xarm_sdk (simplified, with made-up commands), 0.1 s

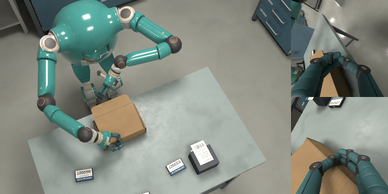R 701 -85 920, 22 63 -74, 55 -71 -44, 0, tips 0 -4 145, 12 6 146, -12 4 147. L 420 -79 950, 28 -66 -69, -56 48 -68, 0, tips 0 5 145, 12 -4 146, -12 -3 145. Base. Camera 1249 -215 2620, -39 19 -90, 42 91 1
right.set_servo_cartesian([700.5, -85.3, 920.4, -149.4, -30.5, 21.1])
right.set_gripper_position(0)
right.move_thumb(0.0, -3.9, 144.8)
right.move_index(11.5, 5.9, 145.9)
right.move_middle(-11.5, 4.3, 146.6)
left.set_servo_cartesian([419.6, -79.3, 950.3, -135.6, -13.7, -143.6])
left.set_gripper_position(0)
left.move_thumb(0.0, 5.4, 144.8)
left.move_index(11.5, -4.4, 146.1)
left.move_middle(-11.5, -3.0, 145.3)
base.move(0.0, 0.0, 0.0)

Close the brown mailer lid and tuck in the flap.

right.set_servo_cartesian([700.0, -85.2, 918.8, -149.5, -30.6, 21.2])
right.move_thumb(0.0, -1.8, 143.8)
right.move_index(11.5, 4.7, 145.3)
right.move_middle(-11.5, 1.4, 145.5)
left.set_servo_cartesian([423.3, -77.5, 946.3, -135.4, -13.2, -144.2])
left.move_thumb(0.0, 3.4, 143.9)
left.move_index(11.5, -3.2, 145.6)
left.move_middle(-11.5, -2.7, 145.1)
base.move(0.0, 0.1, 0.0)
